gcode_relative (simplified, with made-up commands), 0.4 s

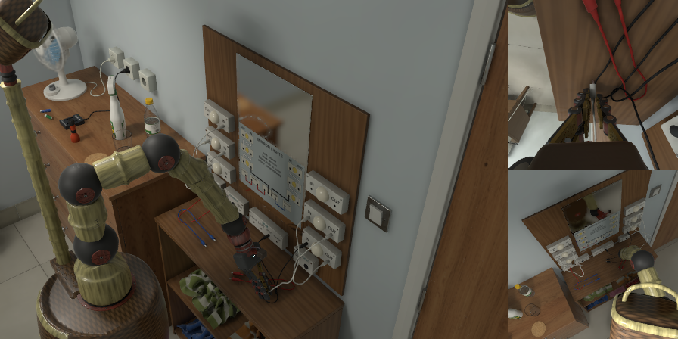R 493 -223 40, 10 -49 -87, 98 21 0, 11. Base. Camera -300 -1181 1513, 49 63 -60, 79 -62 0

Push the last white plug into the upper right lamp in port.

G91 G1 X-0.3 Y1.1 Z10.5 A0.0 B0.0 C0.0 S0.0
